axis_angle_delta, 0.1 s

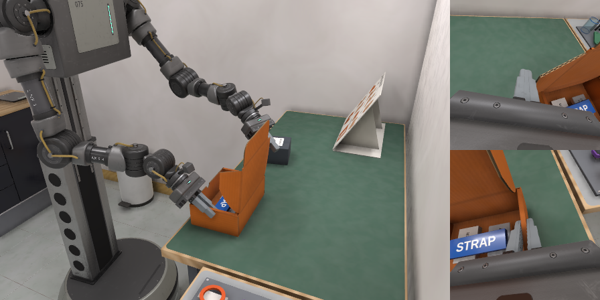R 608 -230 885, 79 -6 -61, -8 -100 -1, 9. L 733 49 981, 72 -39 -57, -48 -88 0, 0. Base. Camera 929 -986 1476, -31 85 -43, 94 33 -3

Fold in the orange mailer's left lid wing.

right position: 0.1 0.2 -0.8; rotation: 0.01 0.34 0.94 1.1; gripper: 0.0
left position: -3.9 -1.2 -0.4; rotation: 0.68 0.62 -0.39 0.3
base: 0.0 0.0 0.0
